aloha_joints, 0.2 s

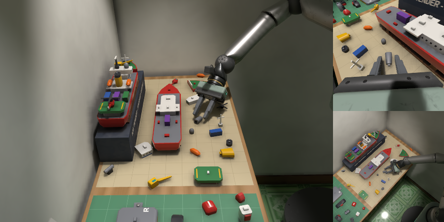R joints 67 77 58 103 -4 21 -93, 597 -60 27, 46 68 -58, 83 -57 -1, 33. Torso joints 514. Camera 660 850 649, 6 -83 -55, -100 -3 -6
[1.170, 1.341, 1.011, 1.806, -0.071, 0.364, -1.623, 0.30, 0.514]

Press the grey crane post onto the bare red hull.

[1.143, 1.360, 1.006, 1.792, -0.074, 0.344, -1.623, 0.27, 0.514]
